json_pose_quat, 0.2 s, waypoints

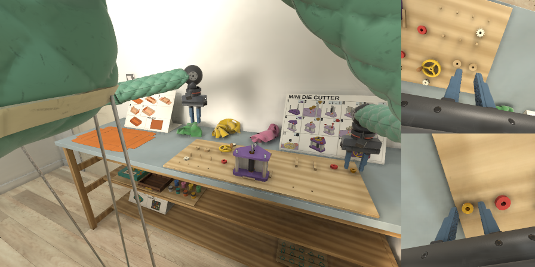R 764 -644 34, 0 0 -100, 3 100 0, 36. L 709 14 190, 0 0 -100, 3 100 0, 23. Base. Camera -77 -389 458, 84 41 -36, 42 -91 -5
{"right": {"position": [0.764, -0.644, 0.034], "rotation": [0.002, -0.017, -1.000, -0.001], "gripper": 0.036}, "left": {"position": [0.709, 0.014, 0.190], "rotation": [0.001, -0.017, -1.000, 0.000], "gripper": 0.023}, "base": [0.000, 0.000, 0.000]}

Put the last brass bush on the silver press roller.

{"right": {"position": [0.764, -0.645, 0.029], "rotation": [0.002, -0.017, -1.000, 0.001]}}
